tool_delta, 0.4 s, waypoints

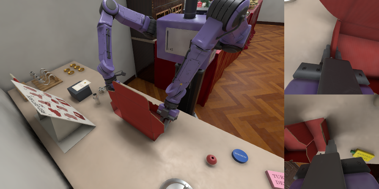R -197 557 602, 16 98 -14, -74 21 64, 0. L 52 585 379, -35 84 -43, -77 1 64, 14. Base. Camera 1393, -6 67 74, 100 9 0

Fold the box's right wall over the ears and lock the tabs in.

R502463478506500500540 L499500508500503500498 B500500500
